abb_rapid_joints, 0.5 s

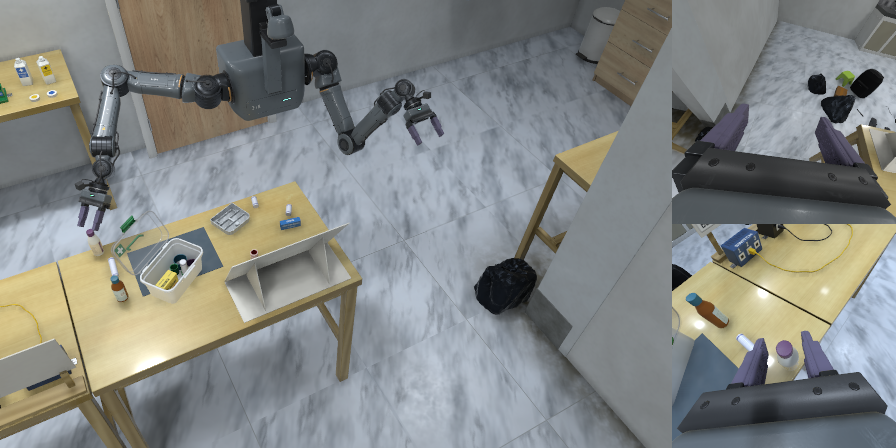R joints 67 119 -90 101 -23 -16 -67, 319 -807 942, 56 -53 -64, -69 -73 1, 48. L joints 39 3 22 120 33 -102 131, 573 442 1121, 86 8 -50, 9 -100 0, 94. Torso joints 332. Base. Camera 1891 -653 2465, -59 32 -74, 44 90 3
T_ROB_R: MoveAbsJ [67.5,119.4,-89.6,101.4,-23.4,-15.7,-67.4], vmax, fine, tool0;
T_ROB_R: g_MoveTo 47.7;
T_ROB_L: MoveAbsJ [38.8,2.8,22.3,120.1,32.8,-101.6,130.5], vmax, fine, tool0;
T_ROB_L: g_MoveTo 94.0;
Set_torso [331.8];
Set_base [0.0,0.0,0.0];

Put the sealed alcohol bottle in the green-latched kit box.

T_ROB_R: MoveAbsJ [67.4,118.3,-91.0,100.1,-21.6,-15.0,-67.6], vmax, fine, tool0;
Set_base [0.1,0.0,0.0];
